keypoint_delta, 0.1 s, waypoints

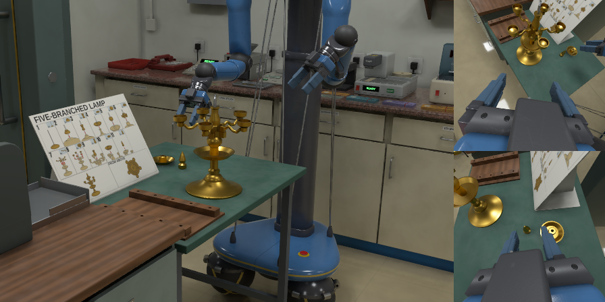R -141 513 2105, -30 70 -65, -91 0 42, 48. L 241 348 1927, -67 71 -24, -33 1 94, 94. Base. Camera 673, 1 28 96, 100 -2 0

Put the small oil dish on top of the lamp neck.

R488520513494502501496501503 L499500500 B500500500
